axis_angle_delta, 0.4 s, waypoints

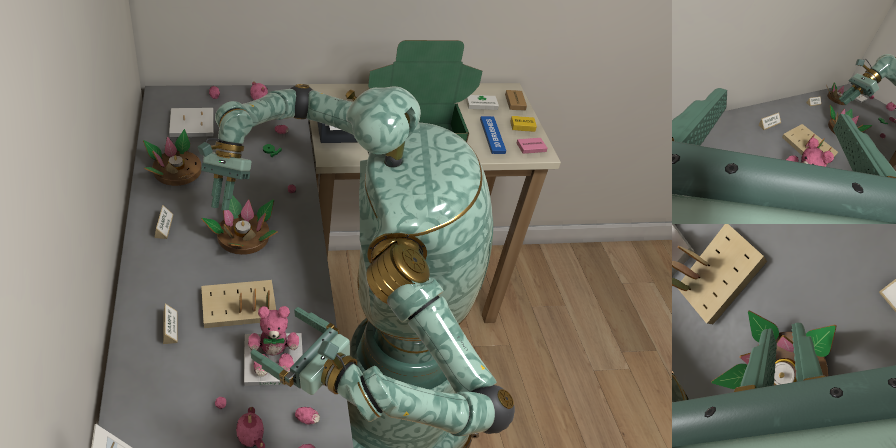R 516 -88 133, 11 57 -81, 92 -37 -14, 18. L 329 424 291, 80 -59 -8, -59 -81 5, 110. Base. Camera 276 1243 1363, -3 -72 -69, -100 -3 7

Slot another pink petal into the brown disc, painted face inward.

right position: -4.6 14.6 -1.0; rotation: -0.10 -0.21 0.97 26.4
left position: 0.0 0.0 0.0
base: 0.0 0.0 0.0
